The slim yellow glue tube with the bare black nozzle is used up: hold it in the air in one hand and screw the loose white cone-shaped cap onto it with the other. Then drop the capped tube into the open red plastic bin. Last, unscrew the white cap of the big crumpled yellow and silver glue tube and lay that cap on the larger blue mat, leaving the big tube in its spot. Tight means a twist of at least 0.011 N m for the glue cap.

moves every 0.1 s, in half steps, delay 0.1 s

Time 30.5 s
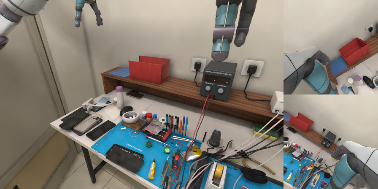C528 R532509318500600500554499584119t521486652i530630654m506630655e517505192 L430506462500600499446499416119t522514652i530370654m506370654e322518430

hold
Ri499500500m500498500
Ri497500500m500476498
Ri494500500m501446482
Ri493500499m502434454
Rm502452449
Rm502480464
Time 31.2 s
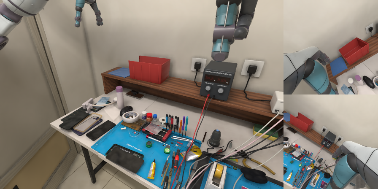C528 R532509318500600500554499584089t521486652i523627654m507565622e517505192 L430506462500600499446499416119t522514652i530370654m506370654e322518430

Rm501495485
Rm500498492
Rm500499494
Rm500500496 Li499500500m500502500
Li497500500m500524498
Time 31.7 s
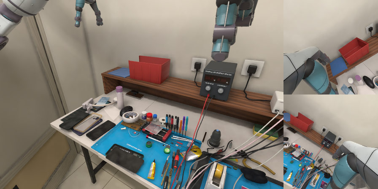C528 R532509318500600501554499584083t521486652i522625654m508554594e517505192 L430506462500600499446499416119t522514652i530370654m506370654e322518430

Li495500500m500554482
Li493500499m502566454
Lm503548449
Lm502520464
Lm501505485
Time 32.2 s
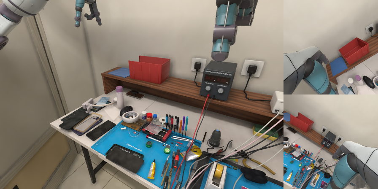C528 R532509318500600500554499584083t521486652i522625654m508554593e517505192 L430506462500600499446499416085t522514652i522374654m508443606e322518430

Lm500502492
Lm500500494
Lm500500496
R502502499
R503506497501502502500
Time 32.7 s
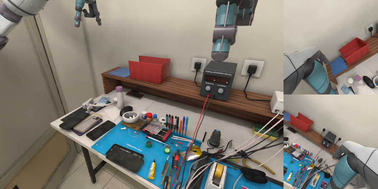C528 R532509318500600500554499584083t521486652i522625654m508554593e517505192 L430506462500600499446499416083t522514652i522374654m508445593e322518430

R505510496499504503500
R508514494500506504500e500508496
R510516493500508504500e499510494
R509520491500510504500e501516493
R511524490500510504500e501518493
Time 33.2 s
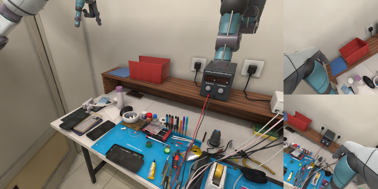C528 R534513317497600501558501581083t521486652i522625654m508554593e517508191 L430507462500600499446499416083t522514652i522374654m508446593e322518430

R511528490499512507500e504522494
R513534490500512509500e505526496
R514538491500514509500e505528496
R512540492500514509500e505530497
R510544493498516510500e506530499
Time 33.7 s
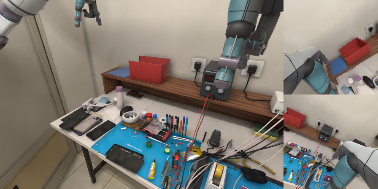C528 R536521314490599502567505574083t521486652i522625654m508554593e518514190 L430507462500600499446499416083t522514652i522374654m508446593e322518430

R511544495498516510500e506530499
R510548498498516510500e509534505
R507550501498516510500e511540504
R504554505498518510500e511536510
R502552508496518511500e514538511
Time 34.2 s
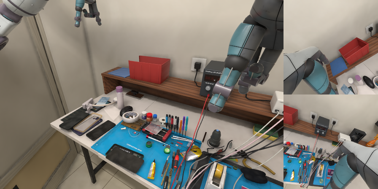C528 R538533314481598503576513564083t521486652i522625654m508554593e521524191 L430506462500600499446499416083t522514652i522374654m508446593e322518430

R498554510496516511500e516542517
R496554515498516510500e518542520
R493554519495516509500
R490554522495516509500
R488552527494514507500e521536530
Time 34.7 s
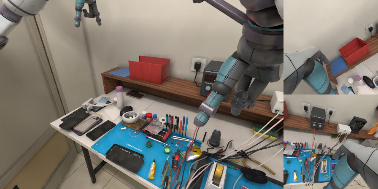C528 R537547318472596504583522551083t521486652i522625654m508554593e525534195 L430506462500600499446500416083t522514652i522374654m508446593e322518430

R485548529496514506500e520532535
R482546533495514504500e520528539 Le497498497
R478544534495514503500e521524541
R478540539494514501500e523522549
R475538540494512501500e521518545
